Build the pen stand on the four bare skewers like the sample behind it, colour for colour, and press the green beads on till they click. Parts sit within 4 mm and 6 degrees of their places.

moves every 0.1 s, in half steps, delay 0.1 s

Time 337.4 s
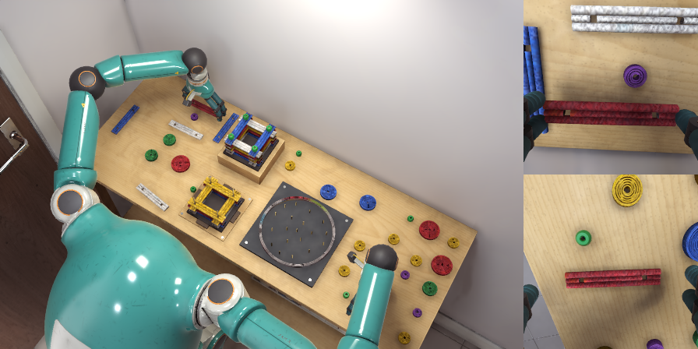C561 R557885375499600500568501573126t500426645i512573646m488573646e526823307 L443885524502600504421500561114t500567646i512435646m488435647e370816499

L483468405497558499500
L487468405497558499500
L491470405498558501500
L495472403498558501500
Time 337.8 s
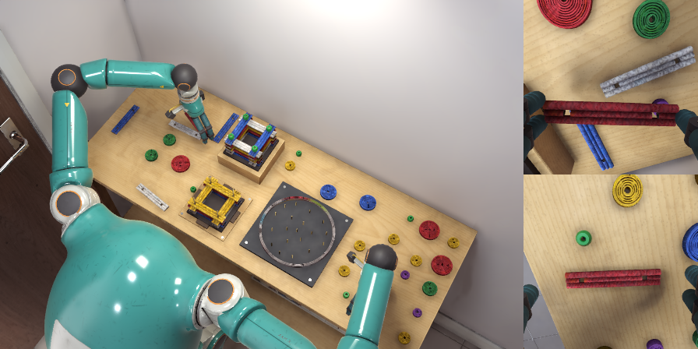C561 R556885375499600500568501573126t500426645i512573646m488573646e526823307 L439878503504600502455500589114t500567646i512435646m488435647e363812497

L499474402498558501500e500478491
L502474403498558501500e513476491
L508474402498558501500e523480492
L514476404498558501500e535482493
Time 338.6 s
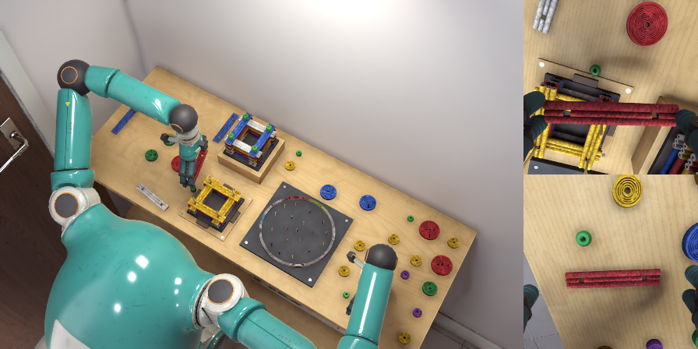C561 R556885375500600500568500573126t500426645i512573646m488573646e526823307 L445868458503600499544499590114t500567646i512435646m488435647e377803492

L519502447498524501500
L513508470498510501500
L507508487
hold
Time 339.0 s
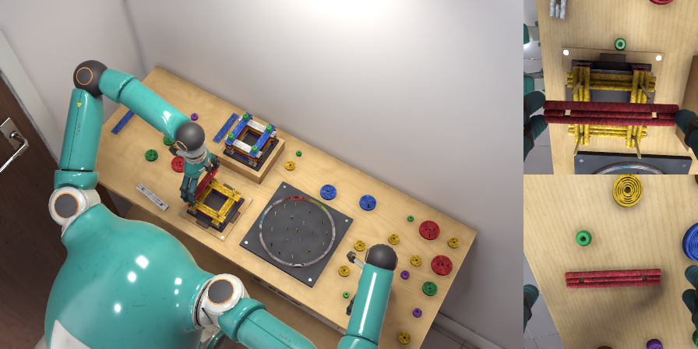C561 R556885375500600500568501574126t500426645i512573646m488573646e526823307 L448868450503600498554500584114t500567646i512435646m488435647e384802491

hold
hold
hold
R504506495 L494504506500502500500
R510516493501500497500 L488506511
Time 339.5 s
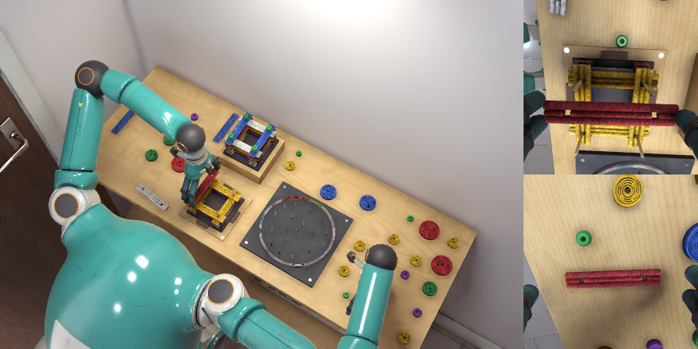C561 R557885375500600500568500574126t500426645i512573646m488573646e526823307 L447869450503600498555500584114t500567646i512435646m488435647e383803491

R513534491 L488506511500502500500
R513548491 L492504507
R509548495 L496508502
R504538498 L498512501
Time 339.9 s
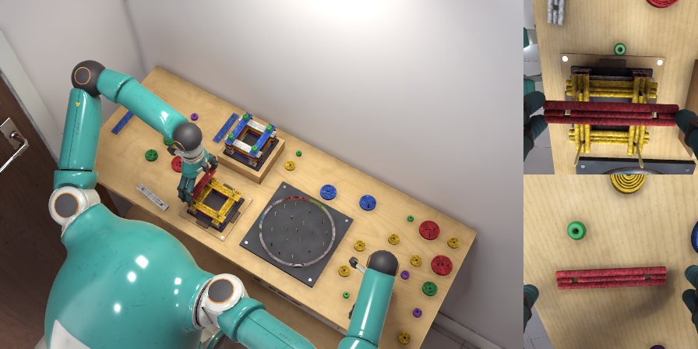C561 R559894373501600500568500573126t500426645i512573646m488573646e526823307 L446870451503600498556500583114t500567646i512435646m488435647e381804492

R500526500 L500514500
R498516501 L500516500
L500528500
L500540500
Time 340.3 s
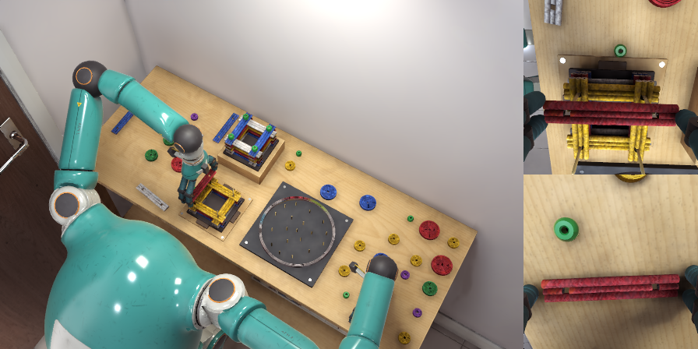C561 R559898373500600500568500574126t500426645i512573646m488573646e527822308 L445875452503600498555500583114t500567646i512435646m488435647e382806493

Rt500501501 L500538500
L499530498
L499516498
hold
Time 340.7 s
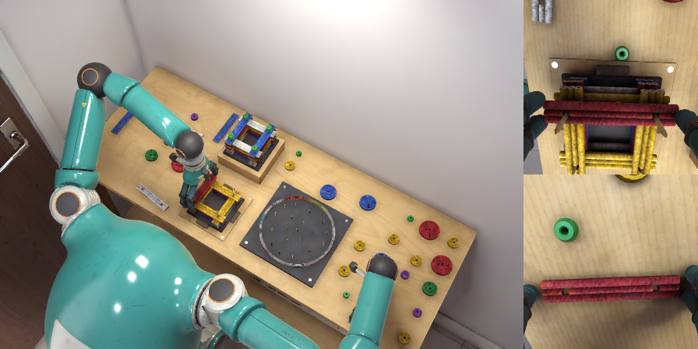C561 R559898373500600500568500574126t500426645i512573646m488573646e527822308 L445881451503600498555500583114t500567646i512435646m488435647e384809494

hold
Rt500505500i500495500m500495500 L501498502t500493501i500506501m500506501
Rm500494500 L501494502t500498501i500502501m500502501
Rt500505500i500495500m500495500 L502486499t500501500i500499500m500499500
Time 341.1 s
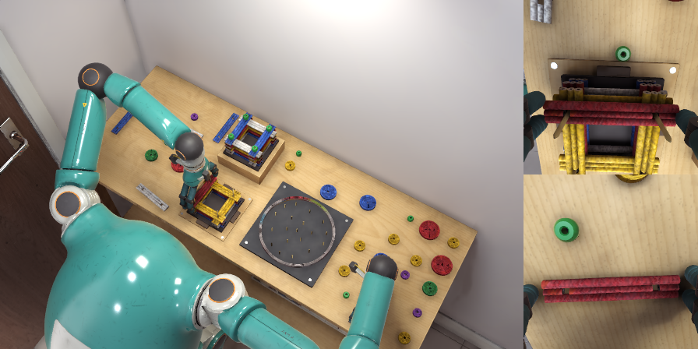C561 R559898373500600500568500574124t500427645i512569646m488569646e527822308 L445881452503600498555500583115t500568645i512435646m488435647e383809494

Rt500506501i500495500m500494500 L499476503500502500500t500502500i500498500m500498500
Rt500506501i500494500m500494500 L489466513500508500500t500503500i500497500m500497500e473484496
Rt500506501i500494500m500494500 L479462528500518500500t500504500i500496500m500496500
Rt500506501i500494500m500494500 L465472549500536500500t500504500i500495500m500495500
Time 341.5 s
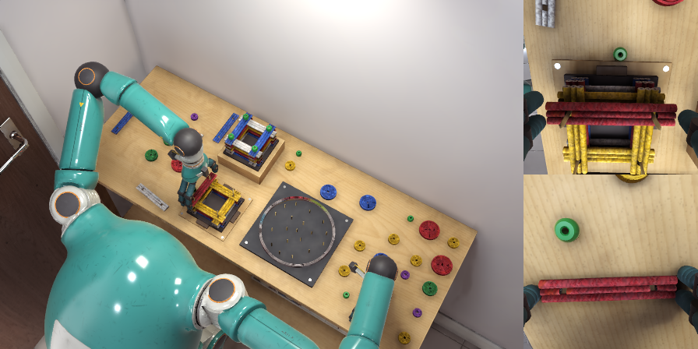C561 R559897373500600500568500574117t500429644i512564646m488564646e527823308 L443874454503600498561500579123t500572645i512431646m488431647e378806494

Rt500502502i500498501m500498501 L456486569501552502500t500502500i500496500
Rt500506502i500496501m500496501 L455500581501562502500
Rt500510503i500494502m500493502 L460508585501564502500
R500492500t500513503i500492502m500491502 L468514588503564501500e444526505
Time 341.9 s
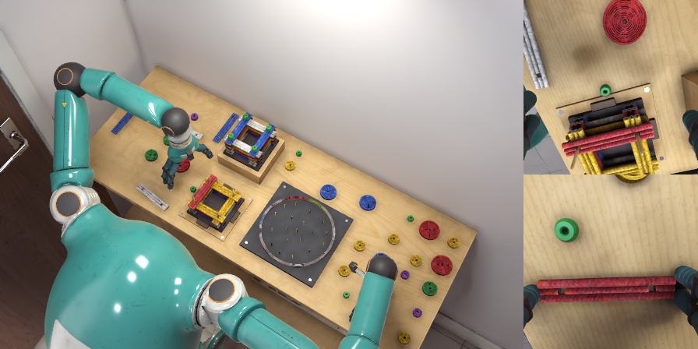C561 R559897373500600500568500574116t500429645i512563646m488563646e527823308 L434873469502600497586500551126t500574645i512427646m488428647e362813497

R499480503t500512503 L474516591503566501500e456522503
R483472514t500512502i500491501m500490501e501506497 L482518592503566501500
R462470527 L489522593503566501500
R441472541500498500500 L496524593503566501500
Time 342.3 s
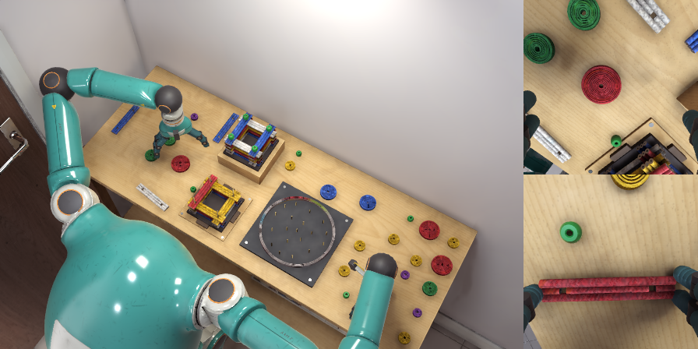C561 R555892376501600500568499574114t500431645i512562646m488562646e527823307 L429877491500600498600500498126t500574645i512427646m488428647e354818498

R423472555498496501500 L502522592502564499500
R415474562499496503500 L509522588502560499500
R413476563501494502500 L513520579502552499500
R413478561 L514514556502534499500
